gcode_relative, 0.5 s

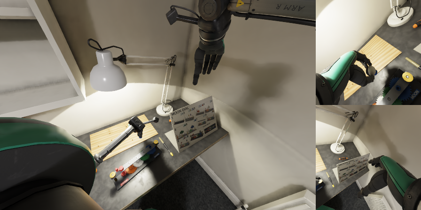R 489 86 574, 0 0 -100, 100 0 0, 96, tips 15 -12 123, 21 106 124, 4 106 125, -13 107 122, -28 104 102. L 412 355 162, 0 -1 -100, -65 -76 1, 29, tips 15 -24 124, 24 -68 125, 6 -67 125, -11 -43 56, -22 -42 51. Base. Camera 83 41 725, 70 38 -60, 47 -88 -1

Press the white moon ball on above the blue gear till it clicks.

T2 G91 G1 X-12.3 Y-75.0 Z-12.4 A0.0 B0.0 C0.0 S14.0
